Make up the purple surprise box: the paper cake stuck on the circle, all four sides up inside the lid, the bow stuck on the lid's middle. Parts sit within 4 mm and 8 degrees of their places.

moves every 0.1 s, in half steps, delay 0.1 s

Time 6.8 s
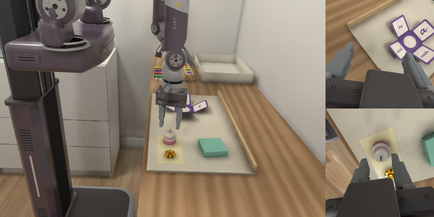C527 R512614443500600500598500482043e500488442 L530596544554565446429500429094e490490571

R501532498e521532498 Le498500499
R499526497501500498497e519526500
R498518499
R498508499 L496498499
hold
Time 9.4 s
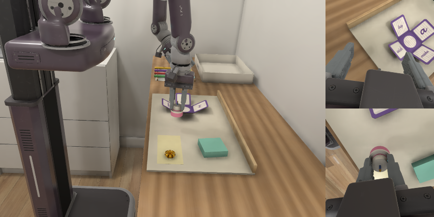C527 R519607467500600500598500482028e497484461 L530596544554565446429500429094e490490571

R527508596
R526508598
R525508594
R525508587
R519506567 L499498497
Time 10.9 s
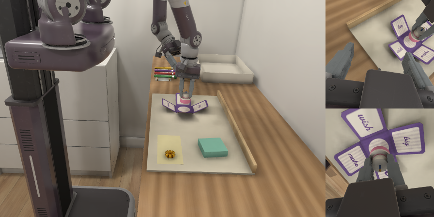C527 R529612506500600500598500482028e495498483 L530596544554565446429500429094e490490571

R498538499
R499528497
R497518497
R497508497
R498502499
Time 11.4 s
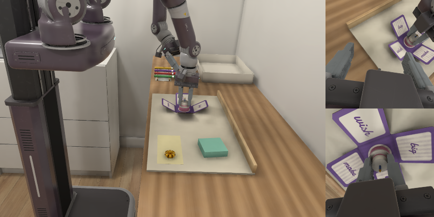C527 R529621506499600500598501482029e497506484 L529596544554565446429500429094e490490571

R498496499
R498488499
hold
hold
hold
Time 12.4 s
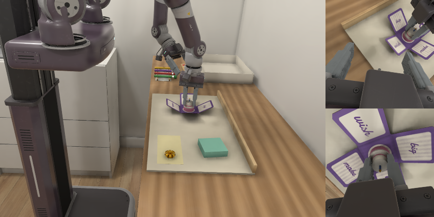C527 R533620503499600500598501482028e499507481 L530599540554564446429500430094e492493569

R570498449 L502550432
R567500452 L504550432
R558498461499502497500 L506548435498500499500e535554448
R550498474 L509546438
R544500486 L515540446
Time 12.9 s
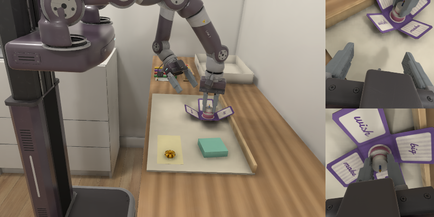C527 R553620489499600500598501481028e506514471 L532615521553564445428499430094e501507556

R538502491500500500500 L518534455
R525506495 L519528466
R513508498 L515520473
R504506499 L507508485
hold
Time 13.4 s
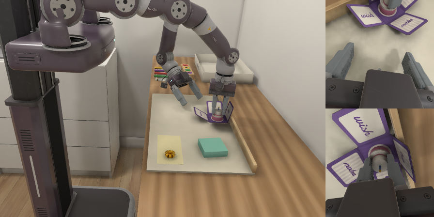C527 R561621488499600500598501481029e508524468 L537623511553564445428499430094e505516544

hold
L510506482
L521512467
L525512460
L528508458
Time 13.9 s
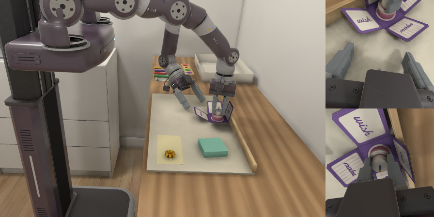C527 R561621488499600500598501481028e508525468 L540625506553564445428500430094e506518540

L531494461
L532484466
L531486468
L529492467501500498474
L524500470
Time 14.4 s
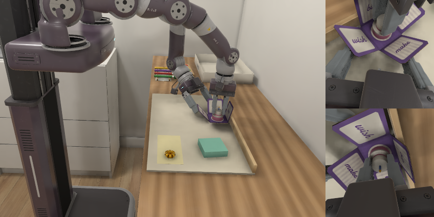C527 R561621488499600500598501481028e508525468 L549624496554564445428500430093e507518531

L520506475
L517508480
L509508484
L504504487
L504500489
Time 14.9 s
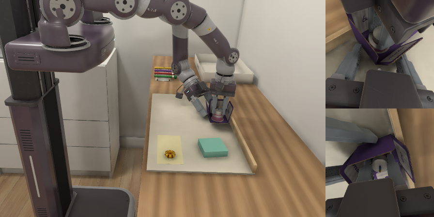C527 R561621488499600500598501481028e508525468 L553626491554564445428500430068e508521525

hold
hold
hold
R498502499500500500506
R498500499
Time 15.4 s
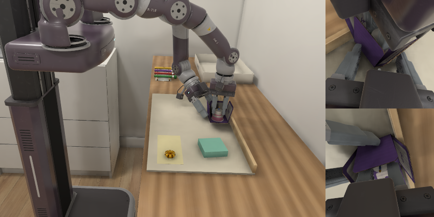C527 R561621488499600500598501481028e508525468 L554626489554564445428500430068e508521524

hold
R498492499
R496472499
R496448499
R498428499
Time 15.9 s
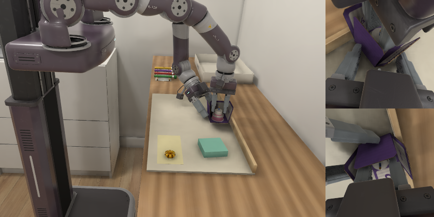C527 R561618488499600500598501481034e508522468 L554626489554564445428500430068e508521524

R497420495500504500500
R489434474500520500500 L503498499
R484458449500536500500 L509498499
R482484436500544500500 L511498499
R479504426499550502500 L509500499
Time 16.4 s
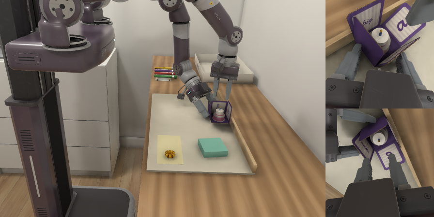C527 R560602482500600500595500468034e507504465 L555626489554564445428500430068e508521524

R478512424499552502500 L504498499
R478514424498552499540
R476518423498552499540 L500498500
R476522421500552500540
R477528418500554500519
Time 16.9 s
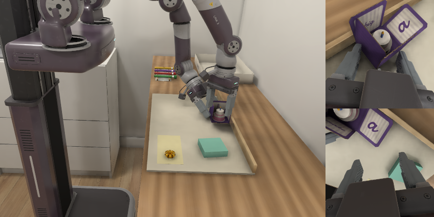C527 R554606462500600500568500426071e507498453 L556626489554564445428500430068e508522525

R476532415498552499500
R476534415498550499500
R478532422500546500500 L500498500
R482526438500536500500
R488516459498524499500
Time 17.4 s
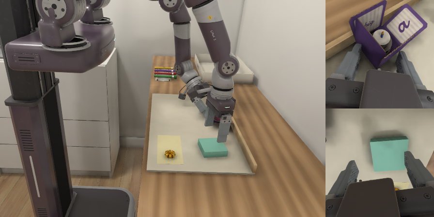C527 R548616437500600501521501402090e508501439 L556626489554564445428500430068e508522525

R492506479498512499500
hold
hold
hold
hold
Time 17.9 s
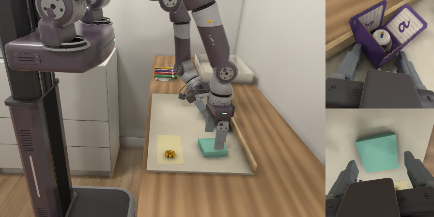C527 R547617432500600500513500401090e508502435 L556626489554564445428500430068e508522525

R499500502
hold
R499498502
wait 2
R497512501500500500497
R497526503500500500496
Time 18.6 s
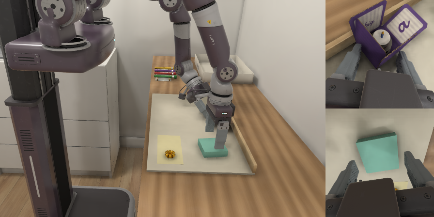C527 R547618433500600500514500401090e509502435 L556626489554564445428500430068e508522525

R499532502
R500530500
R498524499
R497518501
R497508501
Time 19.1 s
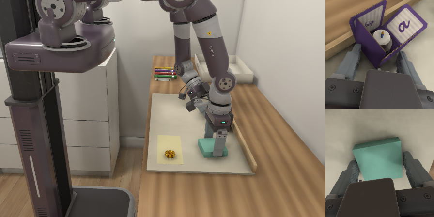C527 R547626433500600500514500401086e510510435 L556626489554564445428500430068e508522525

hold
hold
R498498499500500500497
R498498499500500500496
hold
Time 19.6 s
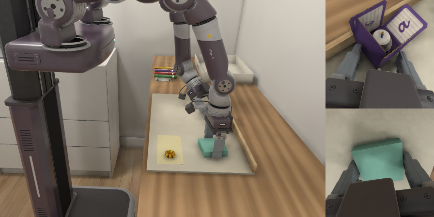C527 R547627433500600500514500401082e510511435 L556626489554564445428500430068e508522525

R499498502500500500497
hold
R497498501500500500497
hold
hold
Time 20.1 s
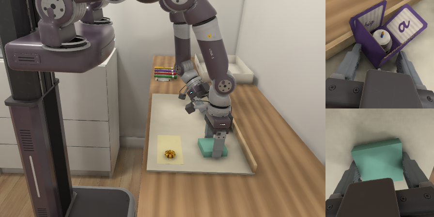C527 R547627433500600500514500401077e510511435 L556626489554564445428500430068e508522525

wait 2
R499480502
R503460505503502499500
R508456515511506497500
R511462524520508496500
R514468529525510495500
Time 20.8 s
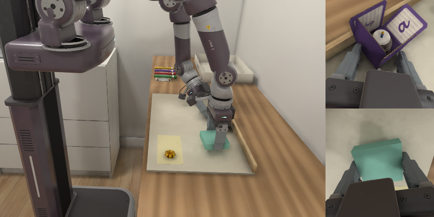C527 R549619435502600506511506401077e509505435 L556626489554564445428500430068e508522525

R516470530526512496500
R516472530528512496500
R516474530527512494500
R511480524521510494500
R507484517516508497500
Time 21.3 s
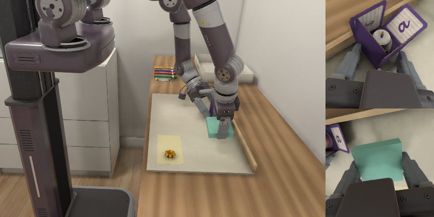C527 R553612443508595529501529404077e508501431 L556626489554564445428500430068e508522525

R504490508509504499500
R501496503
hold
hold
R503498511509502499500
R507496525516502495500
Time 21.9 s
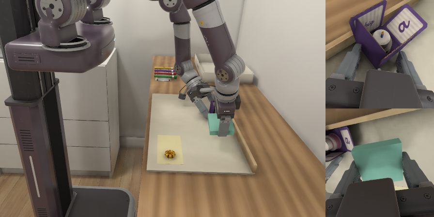C527 R554611445510593534499534406077e507501430 L556626489554564445428500430068e508522525

R510496535523504493500
R515496540529504494500
R516496543530504492500
R516496543532506491500
R516496543532506491500
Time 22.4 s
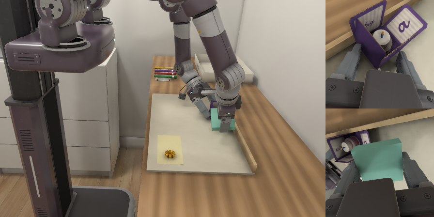C527 R558610454517583553499554416077e508506429 L556626489554564445428500430068e508522525

R514496542530506492500
R510502541523504494500e510534503
R505512537516502495500e510534509
R501518532509502497500e507530511
R498516527503500499500
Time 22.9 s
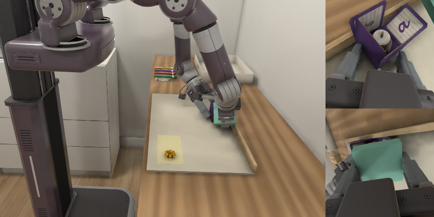C527 R562611465524567570500572431077e509515429 L556626489554564445428500430068e508522525

R497504522488500498500
R498494518475500499500
R498488518471500499500
R498488520468500501500
R497488522468500501500
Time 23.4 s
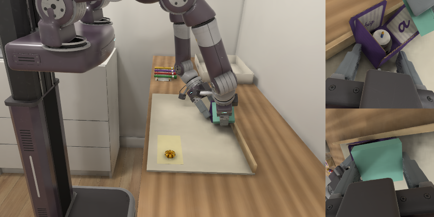C527 R562612471525574563501565424077e509511437 L556626489554564445428500430068e508522525

R499488525469500499500
R500486527471500499500
R499486529471500499500
R501488532475500499500
R500490534479500500500
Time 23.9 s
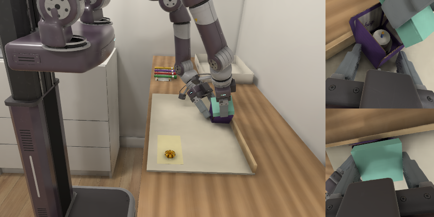C527 R562609479524590536500537407077e508501451 L556626489554564445428500430068e508522525

R499492531485500500500
R499494525490500499500
R498496514
hold
hold
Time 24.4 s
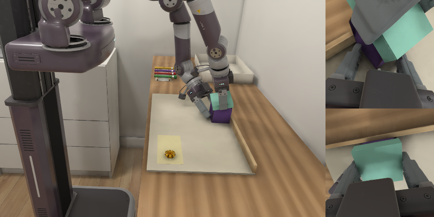C527 R562608486525594524500525403077e506499460 L556626489554564445428500430068e508522525

hold
hold
hold
R499498497
hold
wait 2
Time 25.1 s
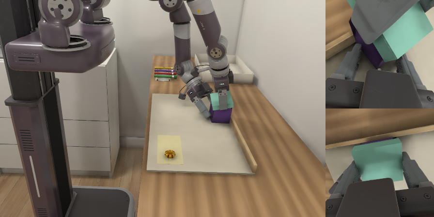C527 R562608486524594525500525403077e506499460 L556626489554564445428500430068e508522525

R498498506497498503500
R499498510492498506500
R500502508488498511500
R501504504486498512500
R502506501485498514500
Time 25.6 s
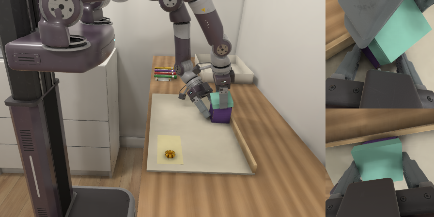C527 R562608487518597518500519402077e507501462 L556626489554564445428500430068e508522525

R500506500485498514500
R499506502485498514500
R499508502485498514500
R498508499487500515500
R498506499488500513500
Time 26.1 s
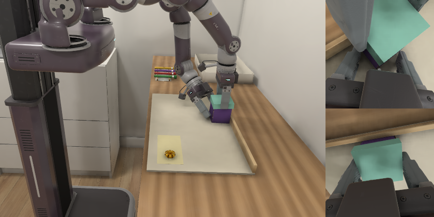C527 R563610488504600505500505400077e508510466 L556626489554564445428500430068e508522525

R497504501
R498500499497500501500
hold
R498498499
L497498501500500500512
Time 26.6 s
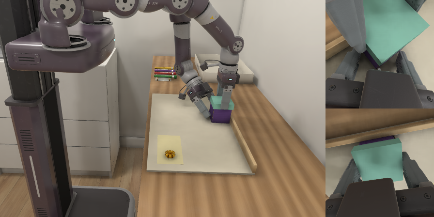C527 R563611488499600500500500400077e508517468 L556626489554564445428500430068e508522525

L488496505
R498500499 L476492511
R494506500500500500500 L465486525
R489512501 L459478538
R489512501 L456474547
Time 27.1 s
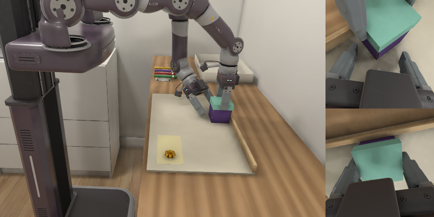C527 R562612488498600500500500400077e508517468 L551624494554564445428500430080e508519527

R494510500 L453472550500500500514
L451466550
L452462548
L454460547
L458460541
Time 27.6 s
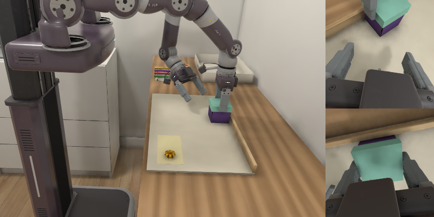C527 R562614488499600500500500400077e508518468 L539615508554564445429500430094e505509539

L465468531
L477476520
L487486508
hold
hold
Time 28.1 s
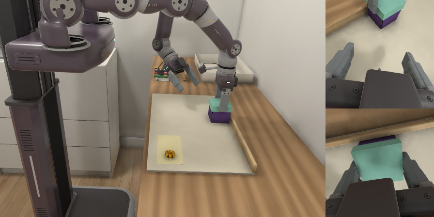C527 R562614488499600500500500400077e508518468 L532608514554564445428500430094e501502547

hold
R496500499499500502511
hold
hold
R498494499 L498498499
R499474497
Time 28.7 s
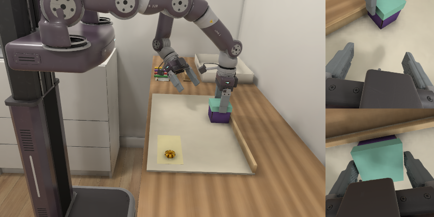C527 R562614488498600500500500400088e508519468 L532608514554564445428500430094e501502547

R497456495
R486450483
R474456469500500500497
R458472447
R443488428
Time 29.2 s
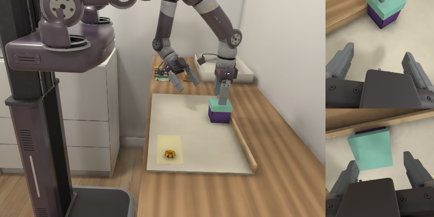C527 R558604483499600500500500400085e507506466 L532608514554564445428500430094e501502547

R437496420500500500497
R436500422
R436504422499500502497
R438510422
R438518422499500502497
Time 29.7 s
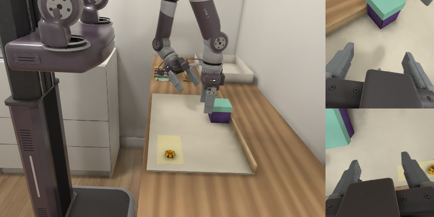C527 R543604464499600500500500400079e504490456 L532608514554564445428500430094e501502547

R440524423500500500500
R442526425500500500497
R440528425
R442528425498500499497
R441528427499500497500
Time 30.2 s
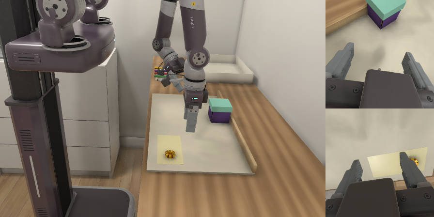C527 R527611443499600500500500400073e504489442 L532608514554564445428500430094e501502547

R444526430501500498497
R449524436
R460518452500500500497
R474510469
R488504484500500500497
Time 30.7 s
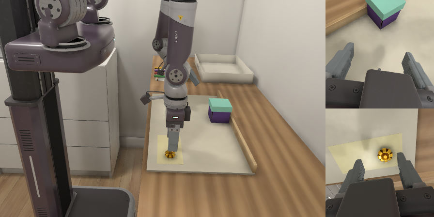C527 R513619424500600500500500400064e504492427 L532608514554564445428500430094e501502547

hold
R500498500500502500497
hold
R497498501500500500497
hold
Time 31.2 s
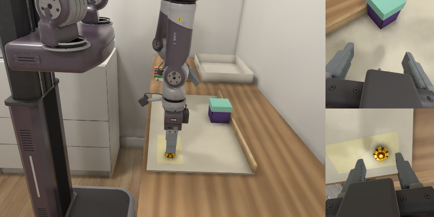C527 R512619423500600500499500400055e503493424 L532608514554564445428500430094e502502547

R498500499500500500497
hold
R500502500500500500497
R501516498
R499534496501500498497
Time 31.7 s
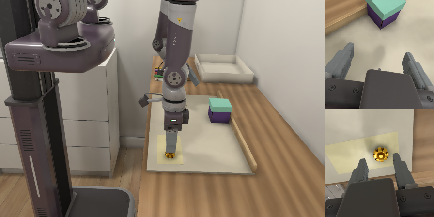C527 R512620423500600500500500400049e504493424 L532608514554564445428500430094e502502547

R499536496
R501528498500500500497
R500514500
R497502501500500500497
hold
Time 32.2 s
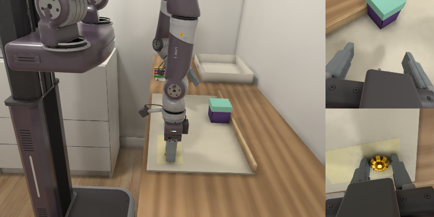C527 R512628422500600500500500400043e506501423 L532608514554564445428500430094e501502547

R498498499501500498497
hold
R498498499500500500497
hold
R500498500500500500497
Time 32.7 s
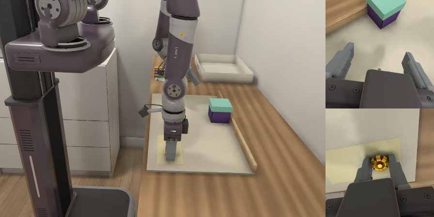C527 R512628422500600500500500400034e506501423 L532608514554564445428500430094e501502547

hold
hold
hold
R505480512
R514458523
R524442537
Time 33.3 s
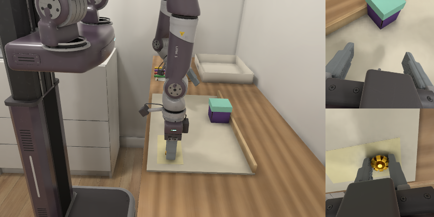C527 R513626423500600500500500400033e506500424 L532608514554564445428500430094e501502547

R531432547500500500500
R539438558500500500500
R548450567
R554462575
R559472581
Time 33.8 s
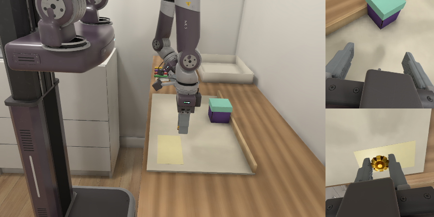C527 R521611435500600500500500400033e503486438 L532608514554564445428500430094e502502547

R560478584
R558480583500500500500
R558482583
R561484582
R560490584
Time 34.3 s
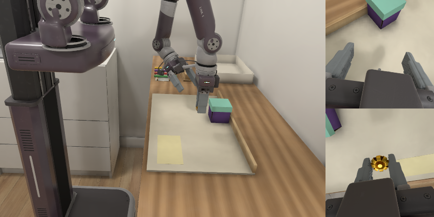C527 R540604460500600499500499400033e503487454 L532608514554564445428500430094e501502547

R560496584
R559500581
R554504575
R542506559
R528506538
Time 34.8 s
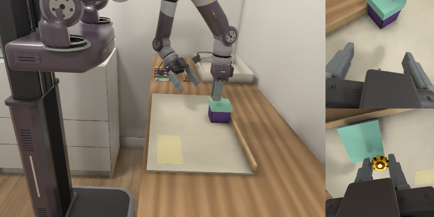C527 R556602483499600500500500400033e506501466 L532608514554564445428500430094e501502547

R514502517
hold
hold
R499500497501500498500
hold
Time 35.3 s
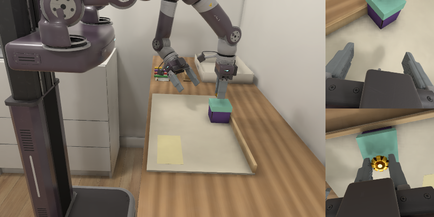C527 R560603488499600500500500400033e507506468 L532608514554564445428500430094e501502547

R501506498
R507516498
R509522497
R505520497
R501516498
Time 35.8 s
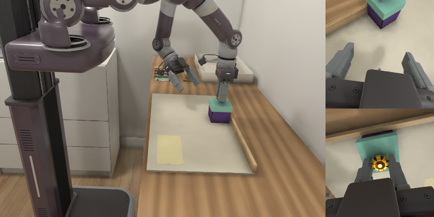C527 R561607488500600500500500400033e508510468 L532608514554564445428500430094e501502547

R498512499501498498500
R496508499
R497506497
hold
hold
